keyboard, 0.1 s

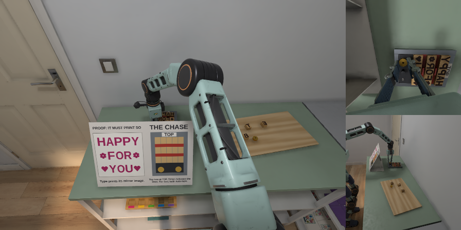R -91 711 611, 1 100 -1, -25 1 97, 25. Base. Camera 1566, 0 71 71, 100 0 0

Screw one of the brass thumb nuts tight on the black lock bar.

> a1 s1 x5
